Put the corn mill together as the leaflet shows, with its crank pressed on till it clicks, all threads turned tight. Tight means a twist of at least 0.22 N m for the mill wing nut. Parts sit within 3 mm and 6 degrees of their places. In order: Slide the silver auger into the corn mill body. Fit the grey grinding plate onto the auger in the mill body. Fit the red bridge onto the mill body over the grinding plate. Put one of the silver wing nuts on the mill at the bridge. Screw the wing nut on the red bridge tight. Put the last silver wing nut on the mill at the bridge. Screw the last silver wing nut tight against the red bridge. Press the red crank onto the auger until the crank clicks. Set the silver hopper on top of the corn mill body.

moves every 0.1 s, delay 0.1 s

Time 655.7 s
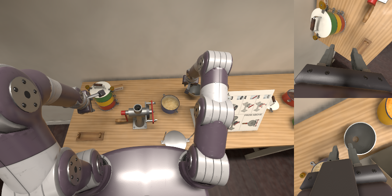C557 R575680398518590539597491477030e553574330 L425644332486591540523542412049e443536268 E497556

hold
hold
hold
hold
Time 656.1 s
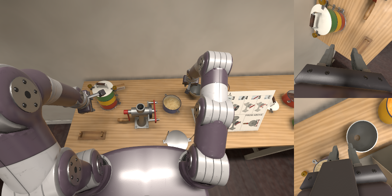C556 R577679399518590539597491477030e558575332 L427644333487591540523542412049e447536270 E497556

hold
hold
R506511504500501500500
R514525509500502500500
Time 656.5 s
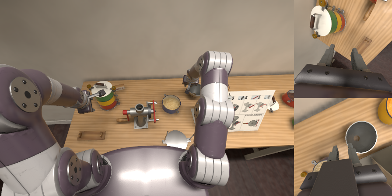C556 R577679399518590539597491477030e558577332 L427644333487591540523542412049e447536270 E497556

R515530511
R511525511
R506519508
R503514506
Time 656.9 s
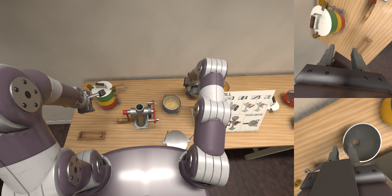C556 R582690403519591538596491475030e560586335 L427644333487591540523542412049e446536269 E497556

R502509504501500499500
R501506503
R500503501
hold
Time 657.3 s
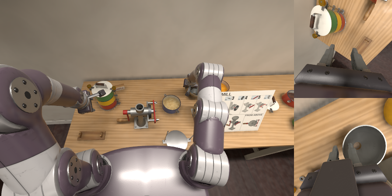C556 R583696405519590539596490475030e561593337 L427644333487591540523542412049e447536270 E497556

R500499499
hold
R500499499500500500470
hold
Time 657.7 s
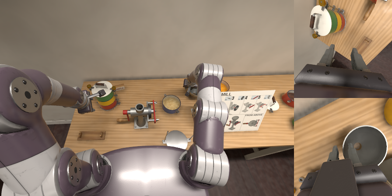C556 R583696405519590539596490475019e561593337 L427644333487591540523542412049e447536270 E497556

hold
hold
R499497499
R499489498
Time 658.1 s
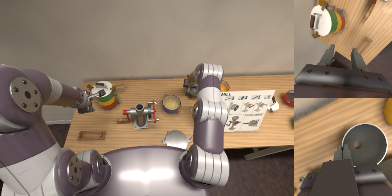C556 R583696405519590539596490475006e561593337 L427644333487591540523542412049e447536269 E497556

R499478498
R499469497
R498466495
R498465495
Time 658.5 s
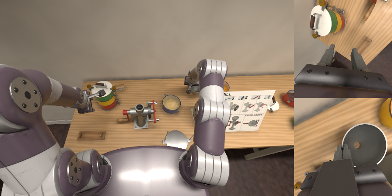C556 R583687404519590539596491475006e560586335 L427644333487591540523542412049e447536269 E497556

R498467496
R498479497
R499491498
hold
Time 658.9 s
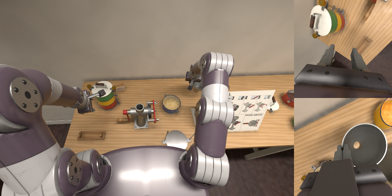C556 R582676403519590539596491475006e560577332 L427644333487591540523542412049e447536270 E497556

hold
hold
hold
R485485487499496500500
R469471476497492500500
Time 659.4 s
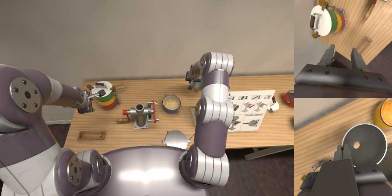C556 R581676402519590539597491476006e558574330 L427644333487591540523542412049e446536269 E497556

R462464470497490500500
R461466469497489500500
R460468469497488501500
R460471469497487501500
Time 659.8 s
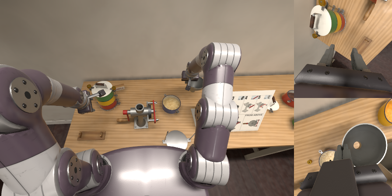C556 R566662391513592538599490490006e551558321 L427644333487591540523542412049e447536270 E497556

R459473468498487501500
R458475468498486500500
R457476467499485500500
R456477466499485501500
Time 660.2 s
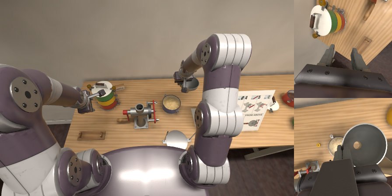C556 R548652378505593537599491510006e544546308 L427644333487591540523542412049e447536270 E497556

R457479466500484501500
R457480467501483501500
R456480467501483501500
R456481466502482501500
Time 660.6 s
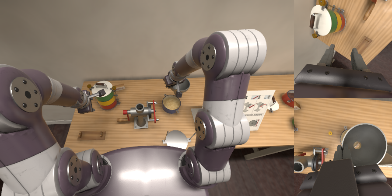C556 R532644367496592538595492530006e540540298 L427644333487591540523542412049e447536270 E497556

R455483465502481501500
R455485465502481501500
R454489464502480501500
R454493465501479501500
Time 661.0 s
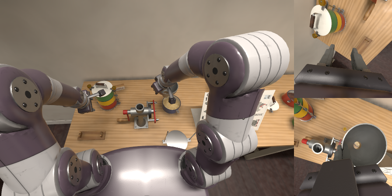C556 R513637353485591539584491554006e537535285 L427644333487591540523542412049e447536270 E497556

R459496468500481501500
R465497472500484501500
R474498479501487501500
R481498484501490500500
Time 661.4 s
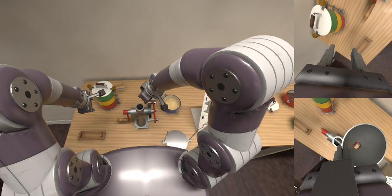C556 R495636340474590534567491574006e534533279 L427644333487591540523542412049e447536270 E497556

R490498491
hold
hold
hold
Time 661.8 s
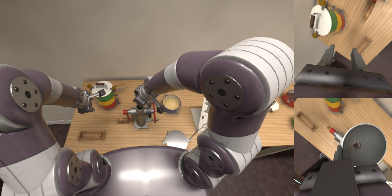C556 R490635336471590532560491580006e533533278 L427644333487591540523542412049e447536270 E497556

hold
hold
R502500500
hold
hold
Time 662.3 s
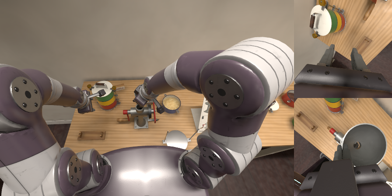C556 R490636336471590532560491579006e533533278 L427644333487591540523542412049e447536270 E497556

hold
R485496490501499501500
R470494481
R474501483
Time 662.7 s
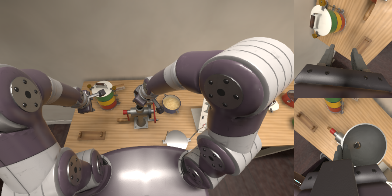C556 R488635335471590533560491580006e532533278 L427644333487591540523542412049e447536270 E497556

R486510490
R496512496
R501510499
R502506500
